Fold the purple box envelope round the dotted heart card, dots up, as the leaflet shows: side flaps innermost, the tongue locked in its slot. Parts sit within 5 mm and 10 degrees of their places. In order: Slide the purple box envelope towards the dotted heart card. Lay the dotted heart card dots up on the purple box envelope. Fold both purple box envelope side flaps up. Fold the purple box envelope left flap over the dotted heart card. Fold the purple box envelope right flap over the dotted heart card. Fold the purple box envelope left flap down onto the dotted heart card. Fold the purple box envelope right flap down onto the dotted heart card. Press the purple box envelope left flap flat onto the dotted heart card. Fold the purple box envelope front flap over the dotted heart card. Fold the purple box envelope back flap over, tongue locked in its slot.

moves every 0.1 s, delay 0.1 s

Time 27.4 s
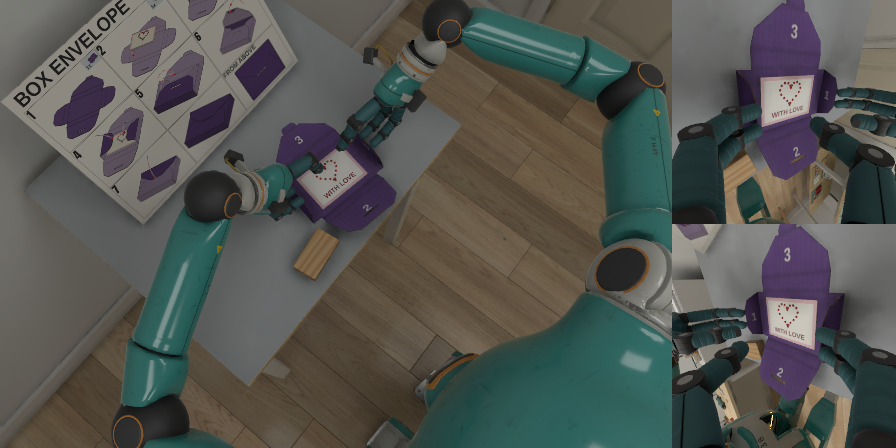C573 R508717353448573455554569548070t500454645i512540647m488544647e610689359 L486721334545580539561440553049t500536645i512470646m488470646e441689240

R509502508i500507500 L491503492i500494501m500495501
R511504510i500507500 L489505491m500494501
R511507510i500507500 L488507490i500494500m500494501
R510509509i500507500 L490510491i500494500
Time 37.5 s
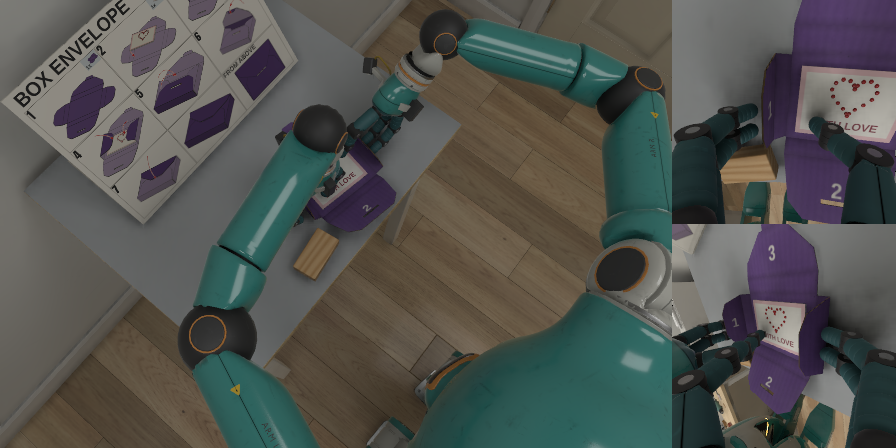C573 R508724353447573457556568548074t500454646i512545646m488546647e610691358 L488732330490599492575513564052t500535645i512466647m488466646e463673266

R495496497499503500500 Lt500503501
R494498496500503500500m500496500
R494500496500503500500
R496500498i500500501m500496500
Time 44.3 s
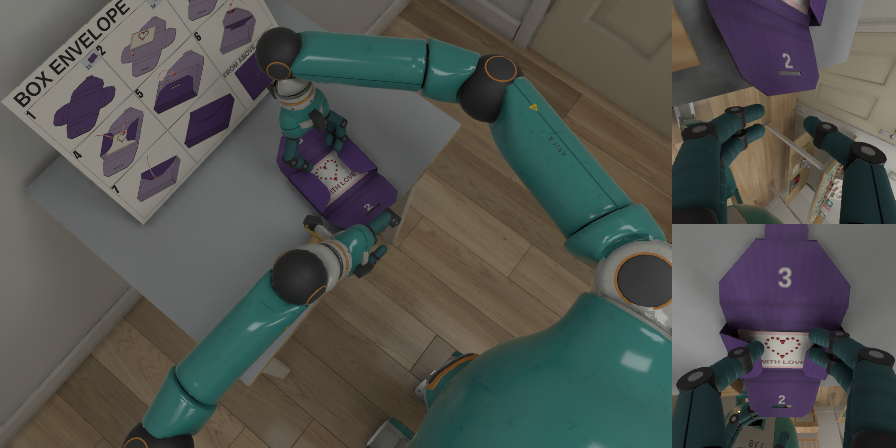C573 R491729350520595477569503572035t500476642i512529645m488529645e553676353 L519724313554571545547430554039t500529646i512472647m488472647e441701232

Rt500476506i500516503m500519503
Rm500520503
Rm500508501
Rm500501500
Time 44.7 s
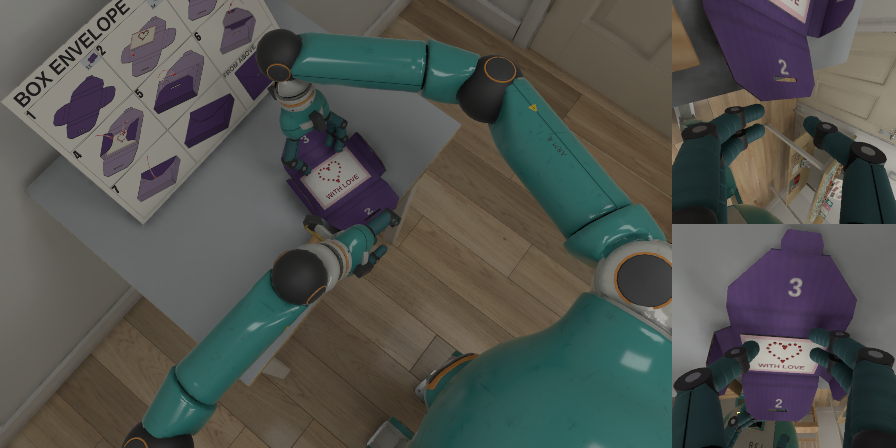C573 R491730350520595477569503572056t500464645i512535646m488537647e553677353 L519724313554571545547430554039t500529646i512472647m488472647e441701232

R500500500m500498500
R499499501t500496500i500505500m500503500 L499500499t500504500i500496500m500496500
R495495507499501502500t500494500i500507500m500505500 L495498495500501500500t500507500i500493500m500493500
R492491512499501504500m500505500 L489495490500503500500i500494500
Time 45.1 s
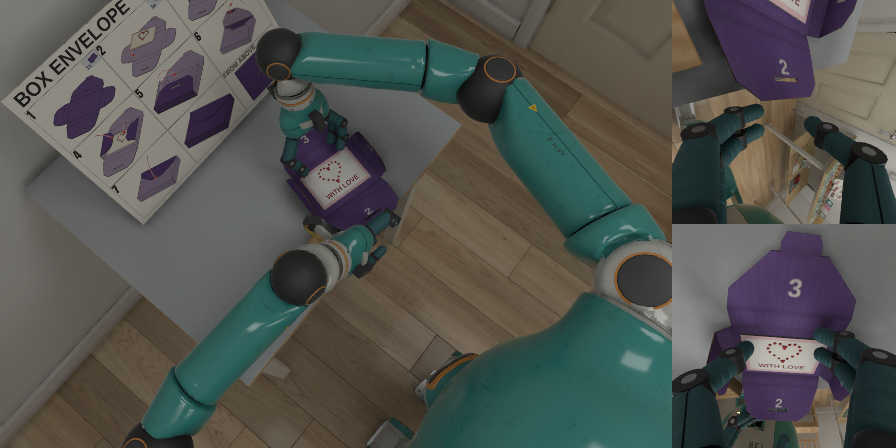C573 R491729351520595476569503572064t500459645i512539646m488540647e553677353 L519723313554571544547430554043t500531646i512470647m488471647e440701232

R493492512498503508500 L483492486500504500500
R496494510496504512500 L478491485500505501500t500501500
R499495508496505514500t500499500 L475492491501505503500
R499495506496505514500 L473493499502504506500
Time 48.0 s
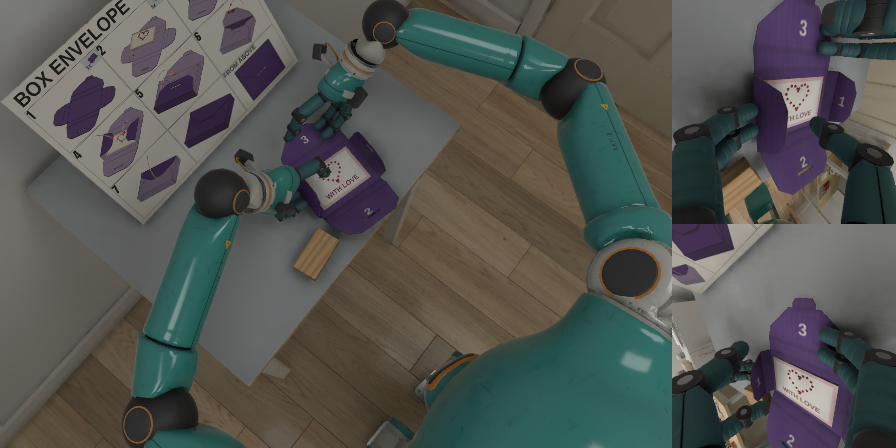C573 R486726361447575461559566547071t500455645i512543647m488543646e588690360 L489727335546581536565442549053t500535646i512466647m488465647e443691243

Rm500506500 L504501503
R500505500i500505500m500507500 L503501502
Ri500506500
L499501501
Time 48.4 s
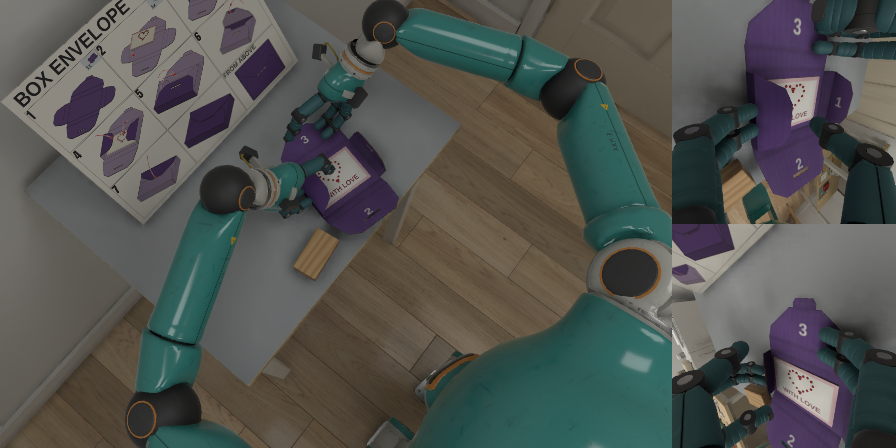C573 R486726361447575461559566547071t500455645i512543647m488543646e588690360 L491727336546581536565442549053t500535646i512466647m488465647e444691244

L496500498
L493500495
Rm500508501 L490499493
R500504500i500507500 L490499493500500501500
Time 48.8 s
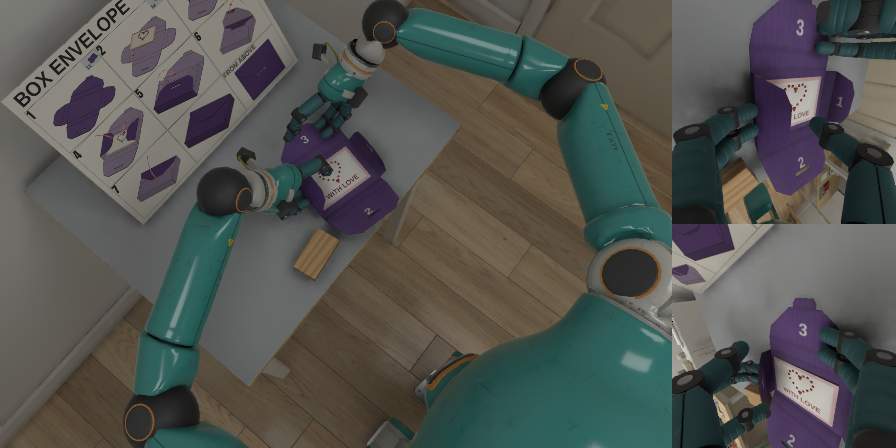C573 R486726361447575461559566546071t500455645i512543646m488543646e588690360 L489727335546581536565442549053t500535646i512465647m488465647e443691243

R502499500e503496501 L494500495496500505500
R506493502e506493502 L500501497492500510500
R514490505499500501500e512493502 L503501498490500513500
R521490507i500498500m500500499 L503501498489500514500
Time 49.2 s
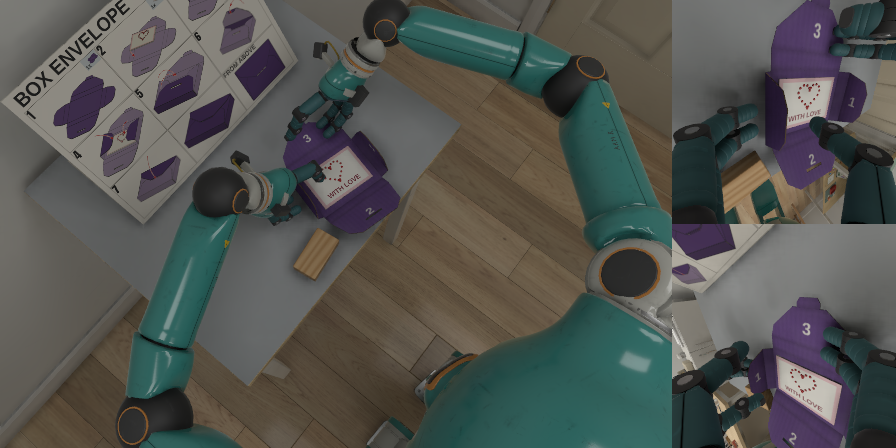C573 R487725361447575461559566546077t500455645i512549647m488548647e589688361 L486727333540586531569450552053t500535646i512466647m488465647e443688243

R525493508499500501500i500495500m500495499 L502501498489499514500
R526494507499500501500 L503503497489499514500
R526496503499499501500m500496500 L504503498490500513500
R526498497499499501500m500498500 L504503499490500513500
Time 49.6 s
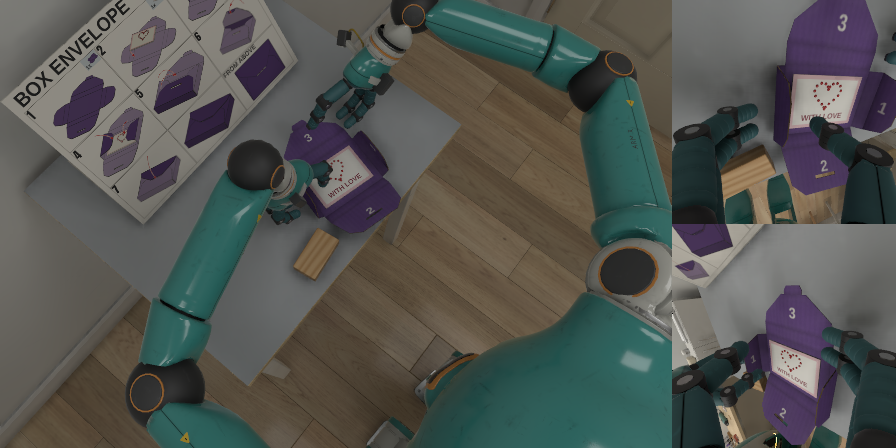C573 R497721364446574460558568545074t500455645i512546647m488546646e599686361 L487728331520597516577475559053t500535646i512466647m488465647e448680252

R524500490 L504504499489500514500
R522501485 L505505499489500514500
R519503482 L505505499490500513500
R516505481 L504505499491500512500
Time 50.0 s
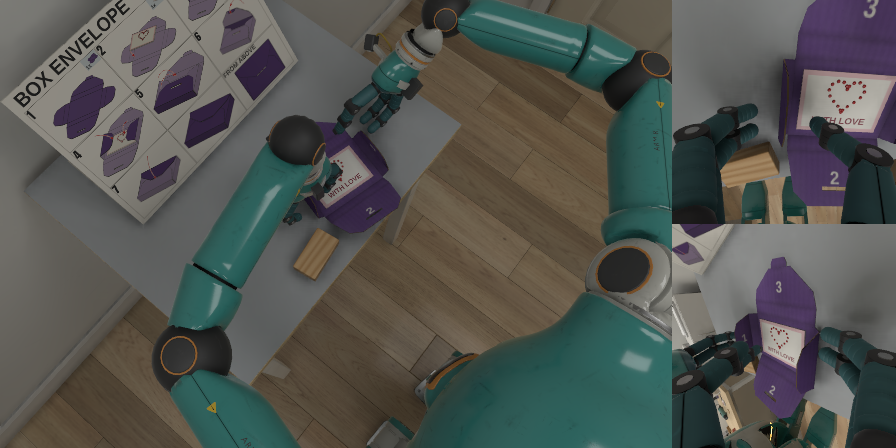C573 R508720361445573459557568545073t500455645i512545647m488545646e611683359 L488730330499600500579501561053t500535646i512466647m488465647e458674262

R509506484 L502507499495500508500
R503506489 L500509500
R499504494 L500507500
hold
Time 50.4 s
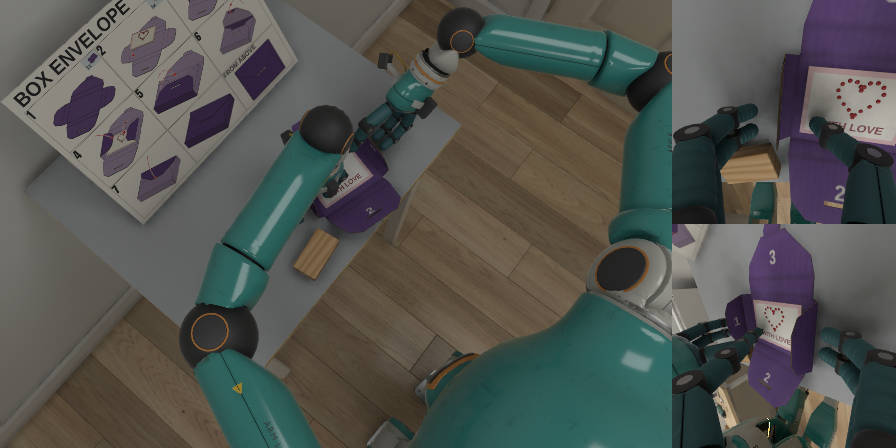C573 R513723354445573459557568545073t500455645i512545647m488545646e617682358 L489732330487599492578515560052t500535645i512466647m488465647e464673267

L499505499499500500500
Lt500502500
hold
Lt500503501
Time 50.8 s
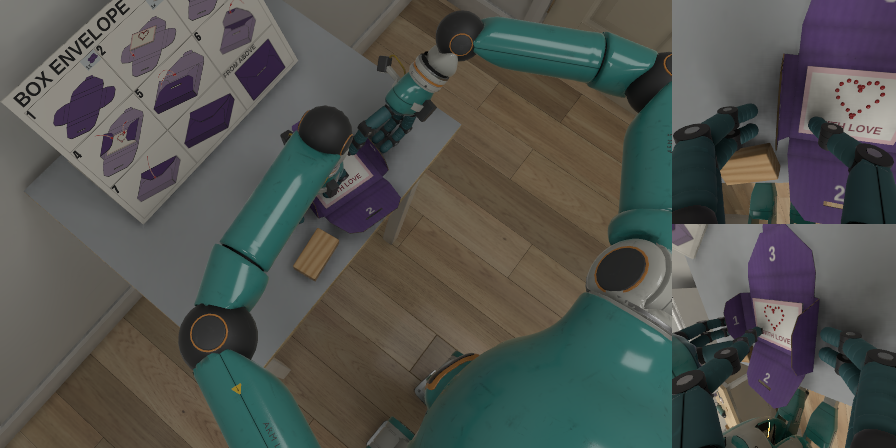C573 R513723353445573459557568545073t500455645i512545647m488545646e617682358 L489732330488599492579514560052t500534645i512466647m488465647e464673267

R499501499500501501500
R497503496500502501500
R495502495
R495500497500501500500 Lt500503501
R495498497
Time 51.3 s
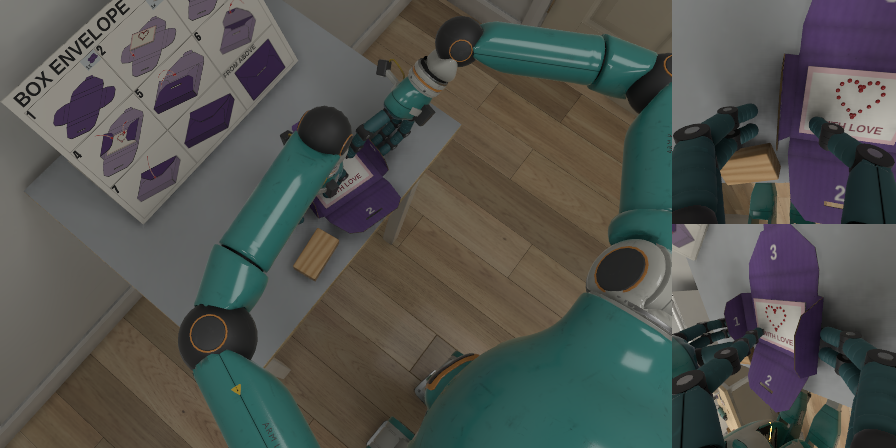C573 R511724352444572460557569544073t500455645i512545647m488545646e617683358 L489732330488599492579514560052t500535645i512466647m488465647e464673267

R495498497
R495498497i500499500
R495499497
R496500498 Lt500504501
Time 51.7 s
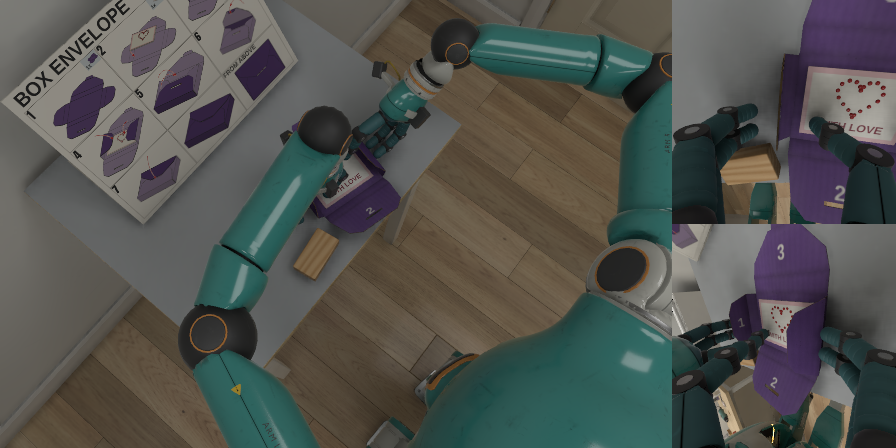C573 R510723350444572460558569544073t500455645i512545647m488545646e616683358 L489732330488599492579514560052t500535645i512466647m488465647e464673267

R497501498
R498501499
hold
L500505500t500504502
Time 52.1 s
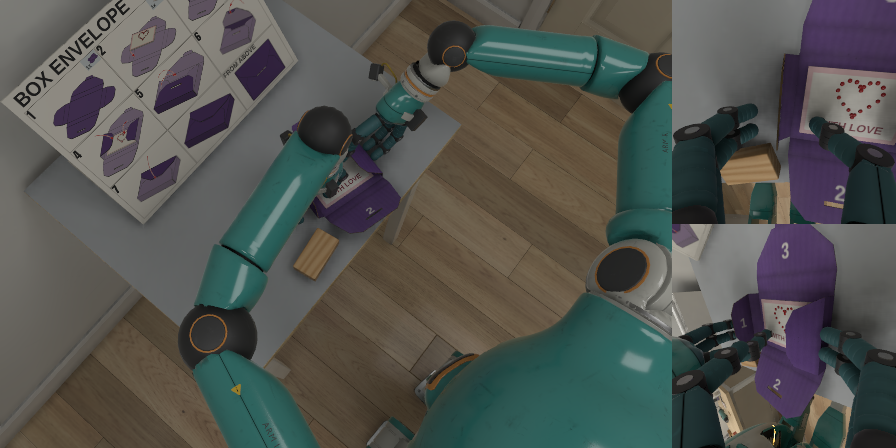C573 R508723350444573460558569544073t500455645i512544646m488545646e615683358 L489732330488599492579514560052t500535645i512466647m488465647e464673267

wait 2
Lt500505501
hold
R499501500
hold
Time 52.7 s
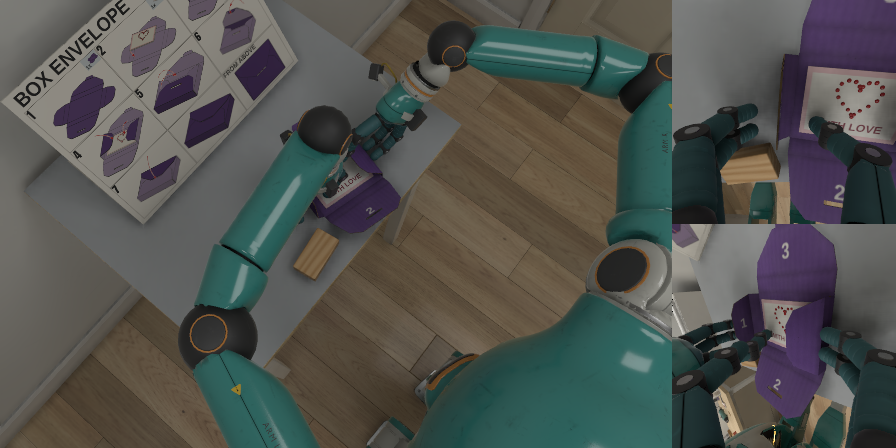C573 R508723350444573460558569544073t500455645i512544646m488545646e615683358 L489732330488599492579514560052t500535646i512466647m488465647e464673267

R499501501
Rm500499501 Lt500506500
hold
hold
R502499502
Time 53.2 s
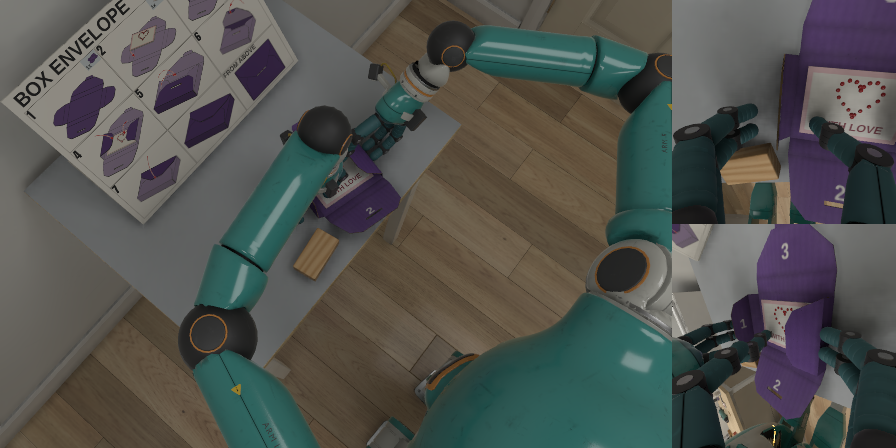C573 R508723350444573460558569544073t500454645i512544646m488544647e615683358 L489732330488599492579514560053t500535645i512466647m488465647e464673267

R503498504m500499500
R498497511498502499500
R491495518497503498500
R486492518497501498500
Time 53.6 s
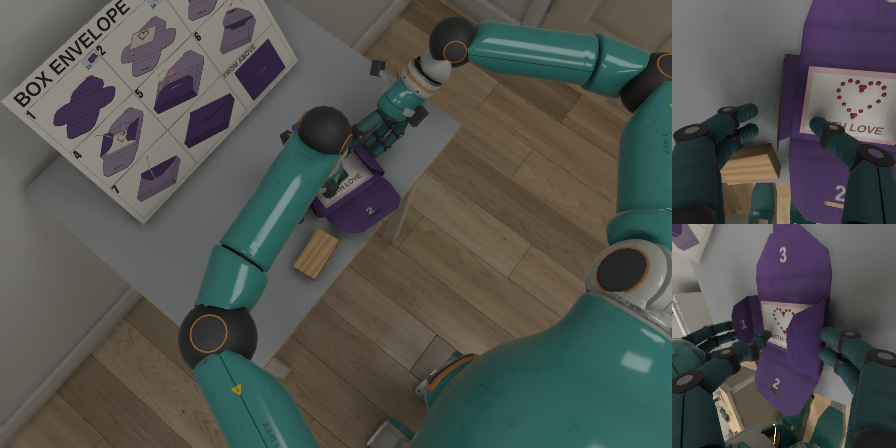C573 R508722352444572460559569542073t500454645i512544647m488544647e614683359 L489732330488599492579514560053t500535645i512466647m488465647e464673267

R484489513498498498500m500500499
R487493505498498498500
R490499499499499498500
R492503497498500497500 Lt500505502
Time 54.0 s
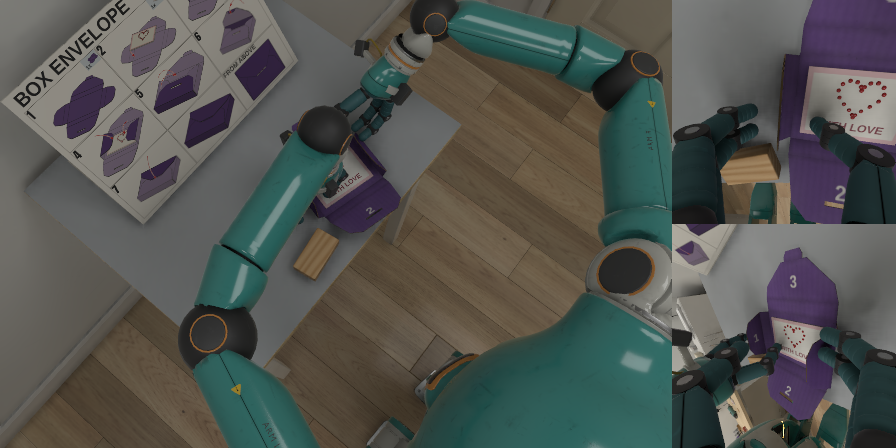C573 R503718357446572457560569540072t500454645i512544647m488544646e605685360 L489732330488599492579514560053t500536645i512466647m488465647e464673267

R493504498497500496500 L500504500
R493505499496500495500 L500500500
R493506500495500494500 L500496500500500500500
R493506500494500493500 L500493501504502496500
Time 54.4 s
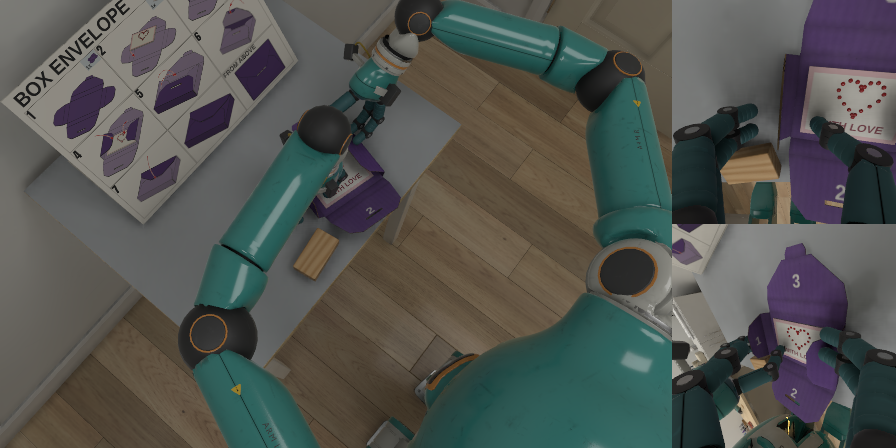C573 R499720356451574453564567538072t500454645i512544647m488544646e599686361 L489732330488599492579514560054t500537646i512466647m488465647e464673267

R494505500494500494500m500501501 L499492501509503491500t500499499
R496504499497500496500 L497492500512502488500t500496499
L497492501513502487500t500496499
R501501500500500500500 L497492501512502487500
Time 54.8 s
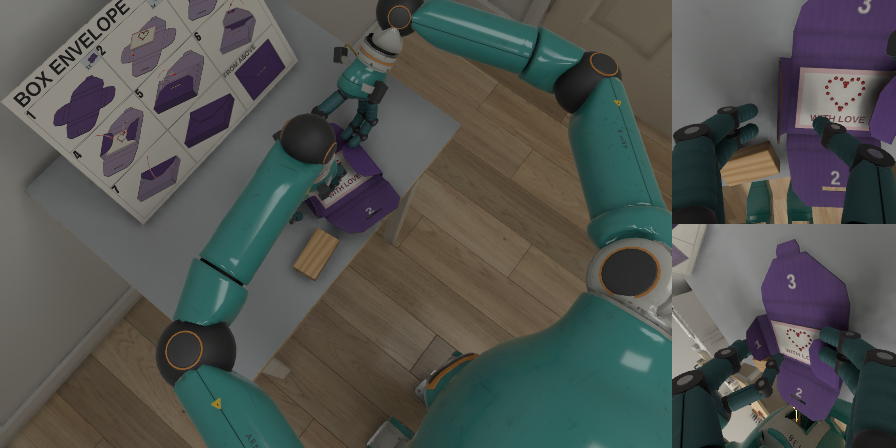C573 R497722356458574448570563533072t500454645i512544647m488544647e592687361 L489728330499600504581498559056t500538646i512466647m488465647e456674261

L497493501512501488500
R500500501 L497494501512501488500
L497494500512501487500
L498494500512501487500
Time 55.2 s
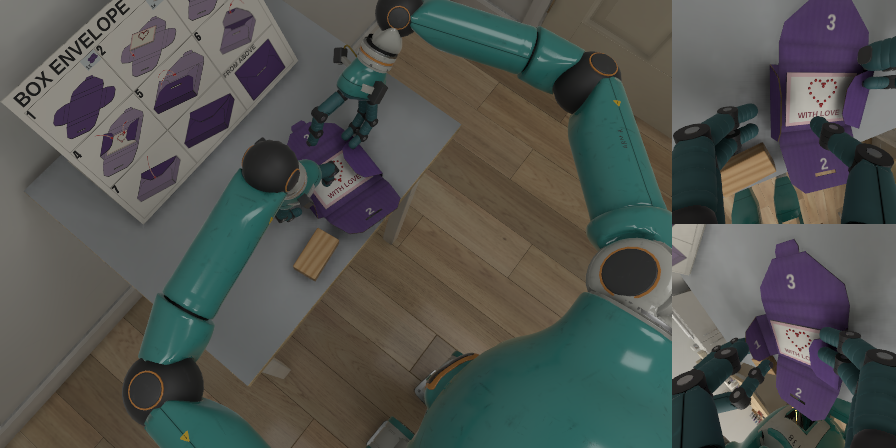C573 R497722356458574448570563533072t500454645i512544647m488544647e592687361 L488725331518596522580472554053t500536646i512466647m488465647e446678251

L498495501512501487500
L498496502512501488500
Rm500501499 L500496502512501490500
L505496502512501498500
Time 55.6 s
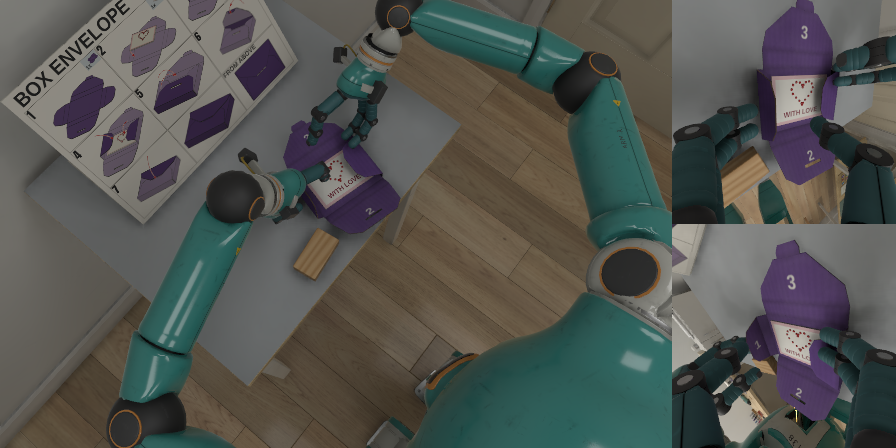C573 R497722356458574448570563533072t500454645i512544647m488544647e592687361 L488722332536585539573448545053t500536646i512466647m488465647e441686241

L510496503512500505500
L513498503513500508500
R500501500500499499500 L512500502513501508500
R497502498501497493500 L510501501513501507500
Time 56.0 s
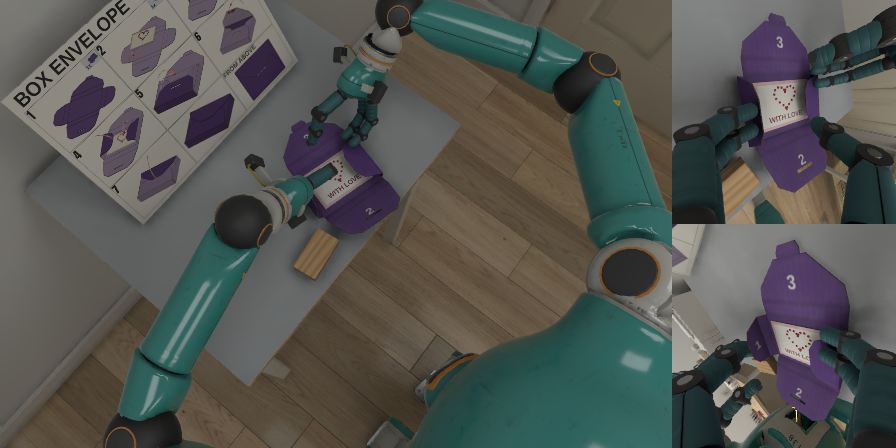C573 R497722356458574448570563533072t500454645i512544647m488544646e592687361 L491720334534577554575443534053t500536646i512466647m488465647e439690236

R494504497503495487500m500502501 L510503501512501506500
R493504496504494486500 L508504502508501503500
R494504496505493486500 L506504503
R496505496508492486500 L505504503501501499500
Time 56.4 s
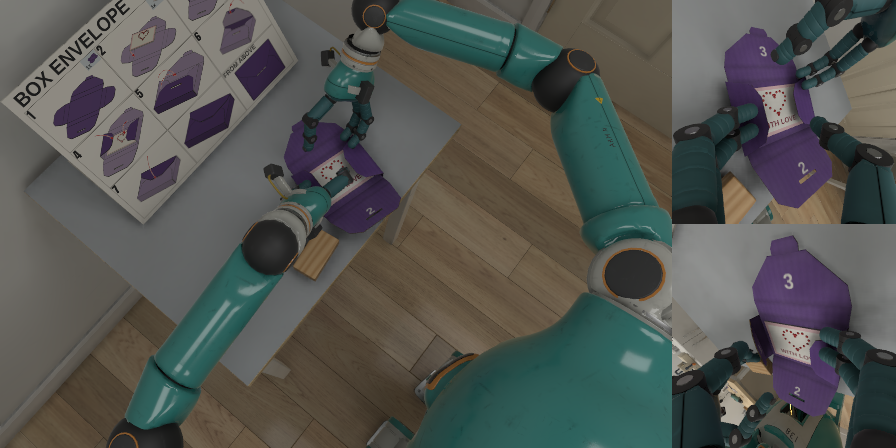C573 R496723355473581448576551540073t500455645i512544647m488545647e582684361 L496721335529570565580445523053t500536646i512466647m488465647e439693234

R496505495510492487500 L504505503501501498500
R496505494510493488500e475488495 L503505502
R497505494510493488500 L503504502
R497505495510493489500
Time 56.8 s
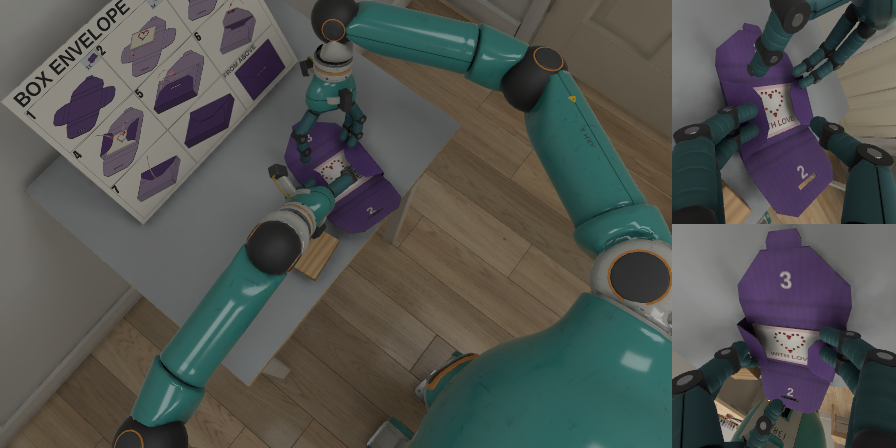C573 R494726353496591458579529554073t500455645i512544647m488545647e569680359 L497723336531568566579443522053t500536646i512466647m488466647e440695235

R498505495509493490500
R499504496508494492500m500500499
R499504497506495493500 L499499498t500495500i500504500m500504500
R499503498503497496500m500499500 L497492490497500498500i500505500m500505500
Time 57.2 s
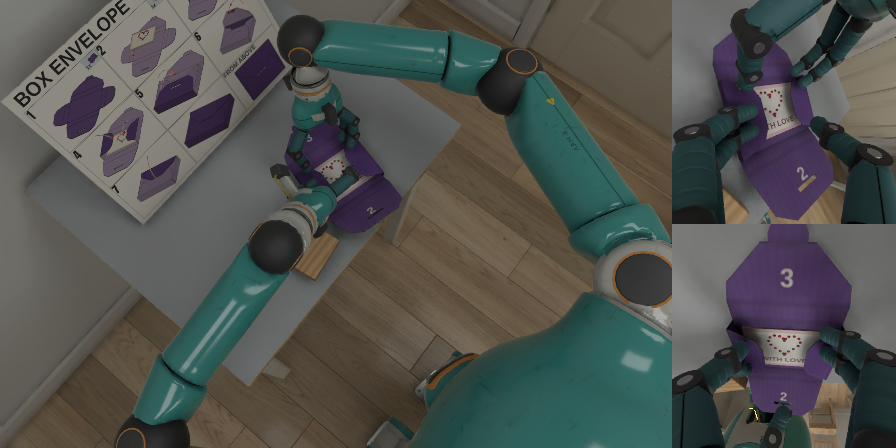C573 R494728351514595472576508565073t500455645i512544647m488545647e560677356 L498723336531568566579443522053t500536646i512466647m488466647e440695235

L495486480493499496500t500494500i500505500m500505500
L498488472490499494500t500496499m500502500
L502495467488500492500t500487497i500509498m500509498
Rm500499500 L507499466488500490500t500496499i500503499m500503499
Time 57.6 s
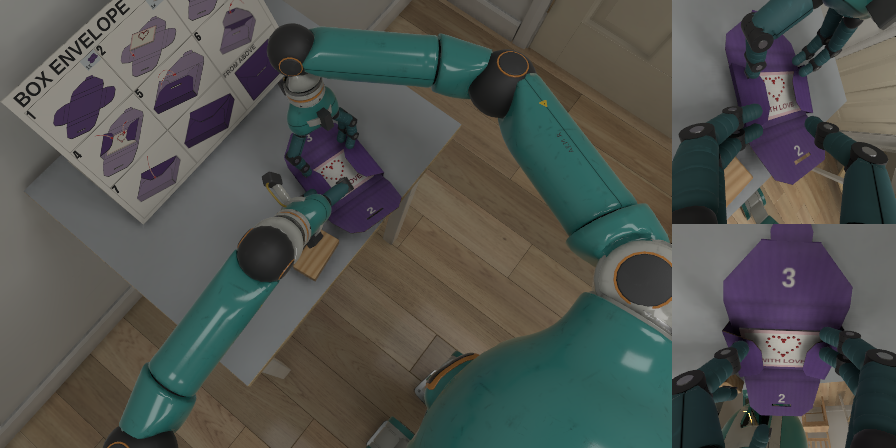C573 R494728351518595475574504567073t500454645i512544647m488545647e558677355 L497719328534573560576441528042t500530646i512470647m488471647e437692231

L513501467489499488500t500502500i500500501m500500501
L518503470490499486500t500506501i500497501m500497501
L523504475491499486500t500504501
Rm500499500 L531507486492498488500
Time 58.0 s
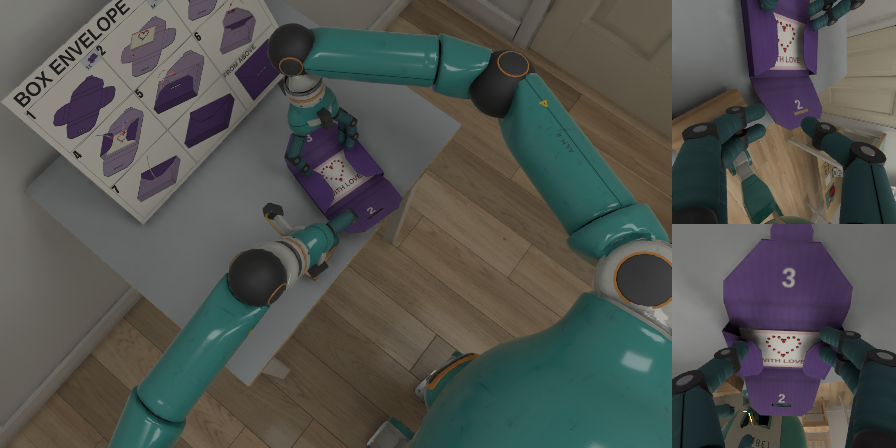C573 R494728351518595474574504567073t500454645i512544647m488545647e558677355 L502719313547574548564434539037t500527645i512473647m488473647e435693224

L536509498492498490500
L532509506493498493500
L523507508496498496500e509504518
L512503506
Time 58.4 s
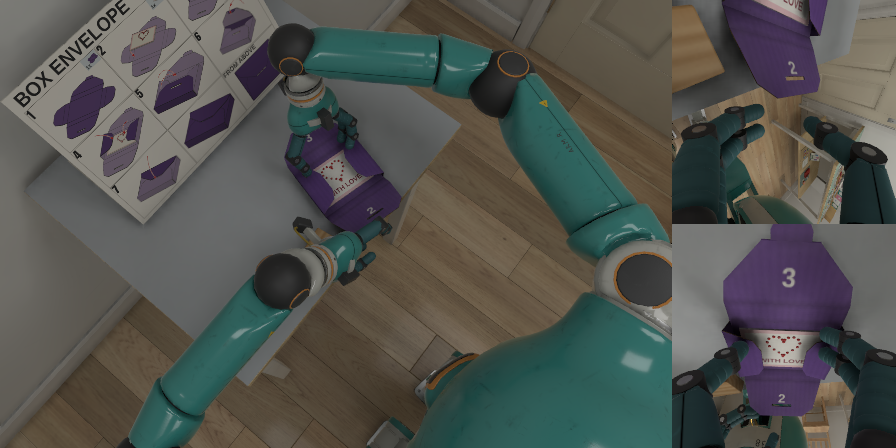C573 R494728351518595474574504567073t500454645i512544647m488544646e558677355 L517723310556572541552430549040t500529645i512472647m488472647e439699229

L503501502
hold
hold
hold
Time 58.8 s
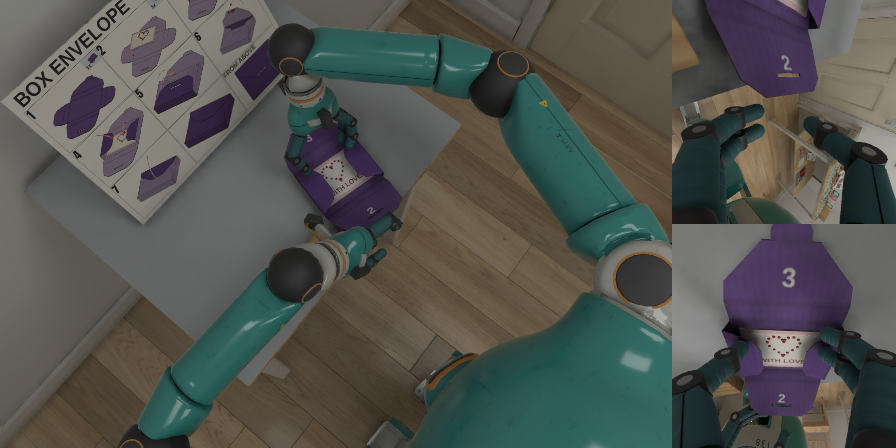C573 R494728350518595474574504567073t500454645i512544647m488544646e558677355 L520724312557571541551430551040t500529645i512472647m488472647e440699231

Rt500501501 L497496511499499500500
L495490522499498500500
L493482526499498500500
L490477525500498500500
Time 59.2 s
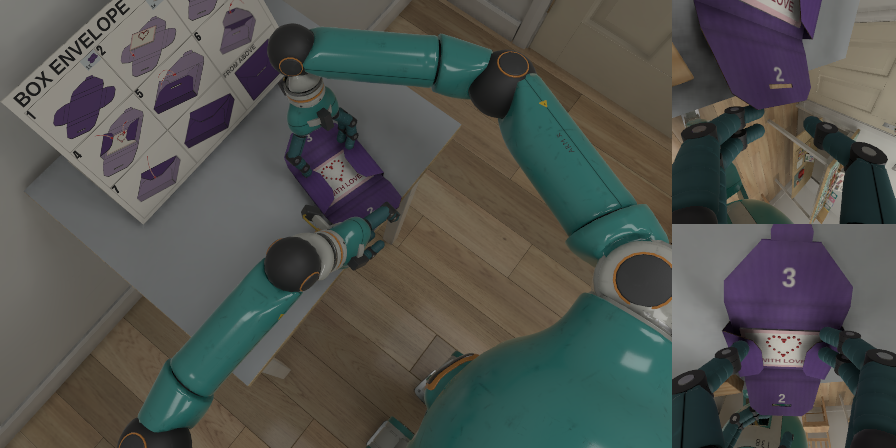C573 R494728350518595474574504567072t500455646i512544647m488544646e558677355 L518722316556572541550431552040t500529645i512472647m488472647e441697235

L488478526500498500500
L486483527500498500500
Rt500500499 L486489526i500501500
L486496524
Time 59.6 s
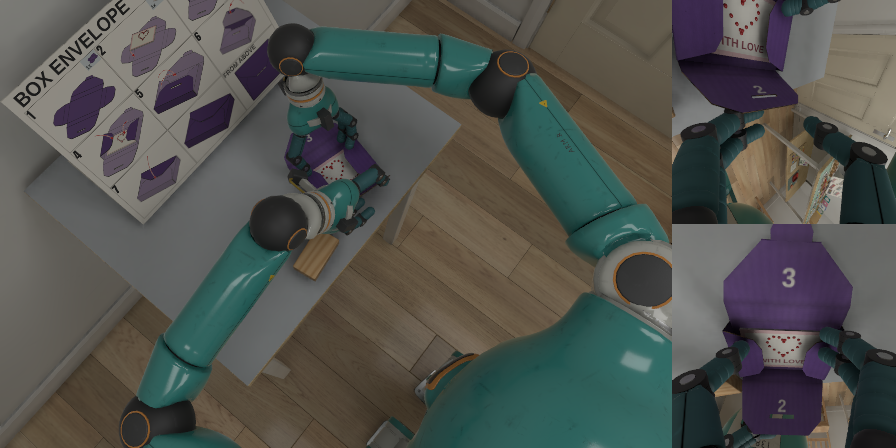C573 R494728351518595475574504567072t500455646i512544647m488544646e558677355 L513713328555572542549431554040t500529645i512472647m488472647e443691242

Rm500501500 L488501520
L490505515500499501500
L492507511500498503500
Rm500501501 L495508509500498504500
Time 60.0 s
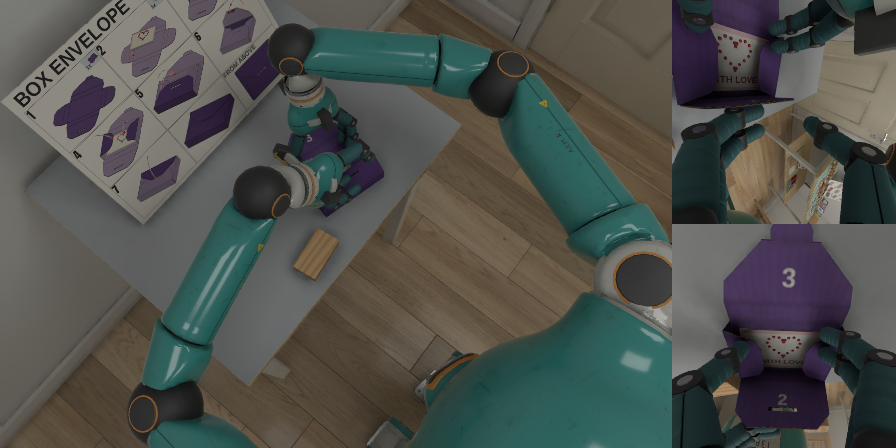C573 R494728350518595475574504567072t500455645i512544647m488544646e558677355 L508713337555572542549431554040t500529645i512472647m488472647e445690246

L498511506499498506500
L500513503499498507500
L502513500499498507500
L503512499499498507500
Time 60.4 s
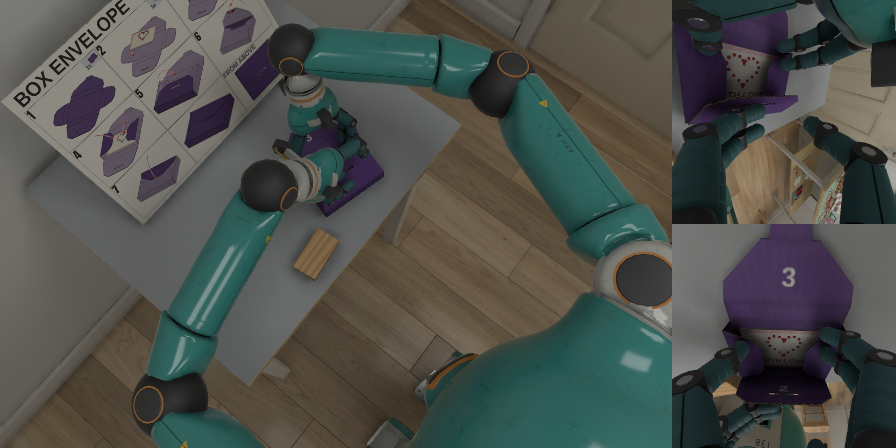C573 R494728350518595474574504567072t500455645i512544647m488545647e558677355 L506717340547577543553436556039t500529645i512474646m488472647e447688248

Rm500500499 L503508499i500497501
L501503500499499502500i500496501
R500500500 Li500496501
Rt500500501 L500500500500500500500i500496501
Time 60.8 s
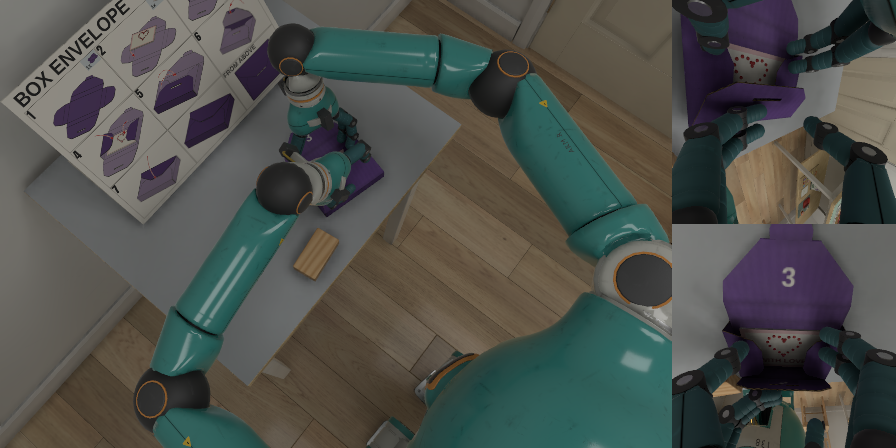C573 R494728350518595474574504567072t500455645i512544647m488545647e558677355 L507720339541581543556441558039t500529645i512475646m488472647e447687250

Li500495501
hold
hold
Li500496500
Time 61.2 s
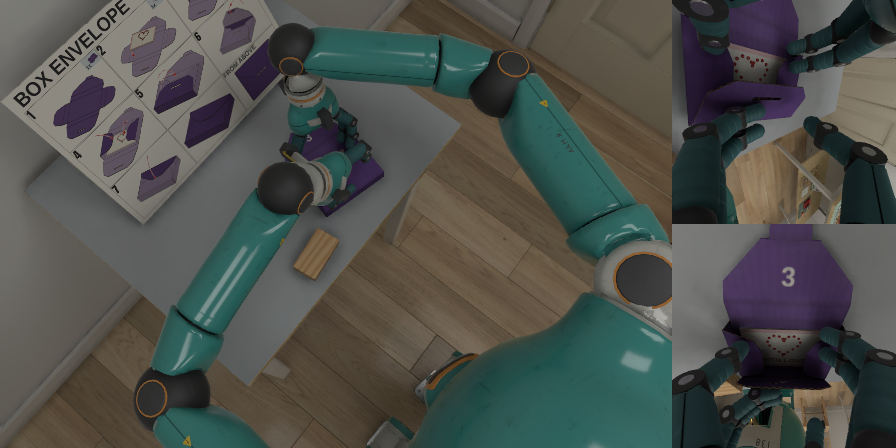C573 R494728350518595474574504567073t500455646i512544647m488545646e558677355 L507720339541581543556441558039t500529645i512473647m488472647e447687250

L500502501
Rt500500499 L500505501498500501500
L501507501497499502500i500496501
L501507501
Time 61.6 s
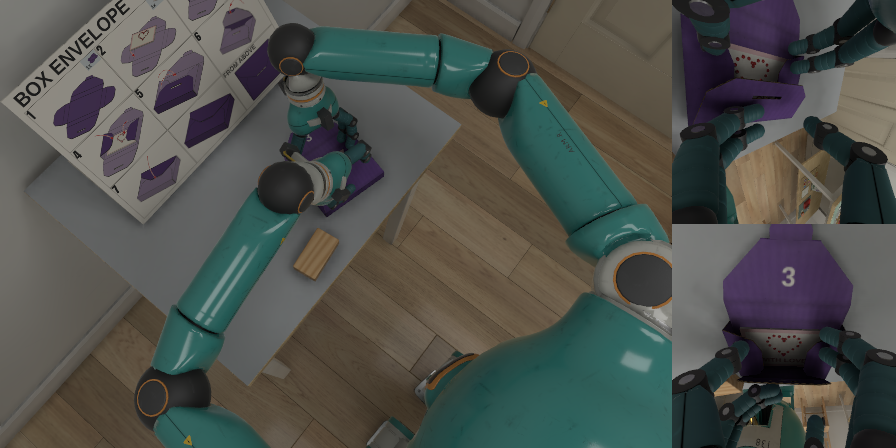C573 R494728350518595474574504567073t500455646i512544647m488545646e558677355 L507721339540581542556442559040t500529645i512472646m488472647e448687250

Rm500499501 L500507501
L499507501
L499506502501500501500i500498501
R499500501 L501506499505500504500
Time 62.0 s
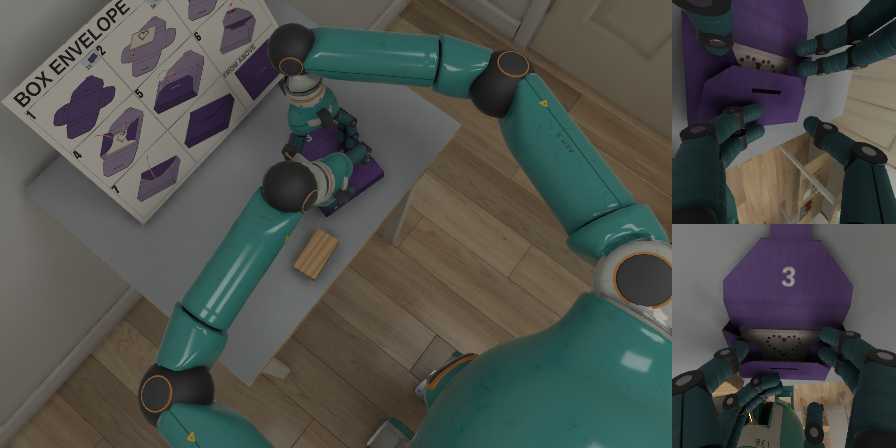C573 R494728350518595475574504567073t500454645i512544647m488544647e558677355 L507724340539582541556443560040t500529645i512471647m488472647e449688251

R498498502 L503506496508500506500
R496494506500501503500 L502504497505500504500
R493492511499502507500t500506500i500495500m500496499 Li500498500
R490489517498503512500t500513500i500488500m500489499 L500502501500500500500
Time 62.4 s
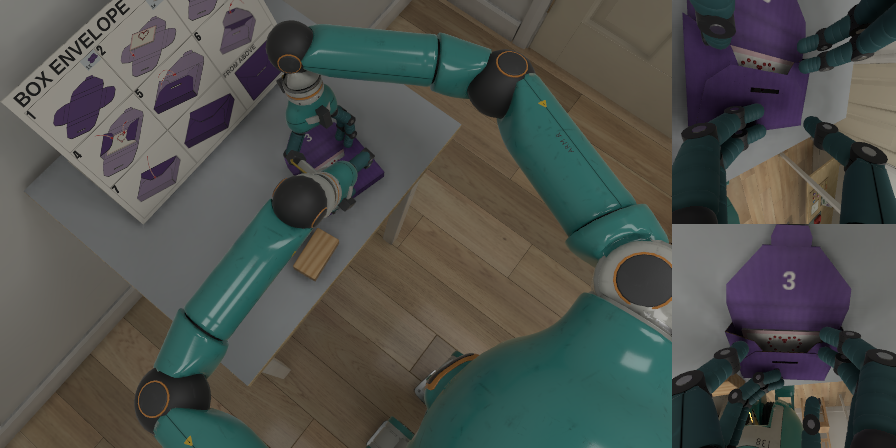C573 R493727352516595474574505567072t500454645i512544647m488544647e557676355 L507726339533581548560442556039t500529645i512472647m488474646e447689249

R488488521497503516500t500512500i500488500m500488499 L500502502m500497501
R486490521496503517500t500511500i500489500m500488500
R486494520496504517500t500504500i500496500m500496500 L500502501
R486498520497504517500t500515497i500489498m500489498 Lm500496502
